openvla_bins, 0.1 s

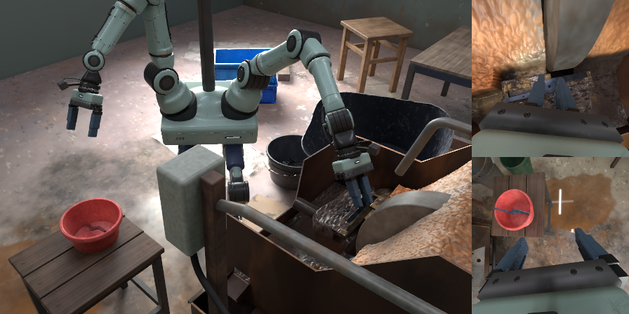R -499 -89 1369, -22 97 13, -84 -25 48, 94. L 347 119 1156, 29 96 1, -89 27 -37, 25. Camera 1007, 0 -82 -58

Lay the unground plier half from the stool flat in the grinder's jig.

128 128 128 128 128 128 255 129 131 128 128 128 128 0
